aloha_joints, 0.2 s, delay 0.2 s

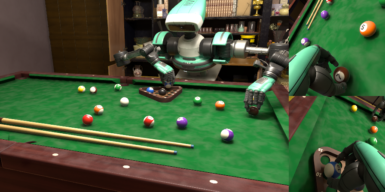R joints 97 43 -65 116 104 -75 -18, 449 -10 55, -21 0 -98, -2 100 0, 23, tips 15 20 125, 15 71 125, 6 45 63, -10 43 56, -22 41 51. L joints 103 86 -73 86 112 -61 -40, 601 471 37, 1 0 -100, -83 56 -1, 27, tips 15 -18 125, 15 -75 126, 6 -43 74, -10 -40 66, -22 -39 59. Torso joints 21. Base. Camera 1673 615 396, -80 -52 -29, -54 84 -2
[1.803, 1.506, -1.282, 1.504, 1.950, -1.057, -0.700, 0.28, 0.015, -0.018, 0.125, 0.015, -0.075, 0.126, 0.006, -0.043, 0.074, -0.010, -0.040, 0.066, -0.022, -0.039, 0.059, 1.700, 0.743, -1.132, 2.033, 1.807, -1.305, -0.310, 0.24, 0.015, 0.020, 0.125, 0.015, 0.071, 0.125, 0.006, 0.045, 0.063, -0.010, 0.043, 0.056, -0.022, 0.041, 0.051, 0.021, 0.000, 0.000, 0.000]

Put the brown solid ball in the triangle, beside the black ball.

[1.791, 1.504, -1.286, 1.501, 1.957, -1.041, -0.708, 0.09, 0.015, -0.023, 0.124, 0.015, -0.068, 0.126, 0.006, -0.044, 0.074, -0.010, -0.040, 0.066, -0.021, -0.039, 0.058, 1.667, 0.751, -1.151, 2.035, 1.777, -1.281, -0.332, 0.09, 0.016, 0.034, 0.122, 0.017, 0.057, 0.122, 0.006, 0.045, 0.063, -0.011, 0.042, 0.056, -0.021, 0.041, 0.051, 0.021, 0.000, 0.000, 0.000]
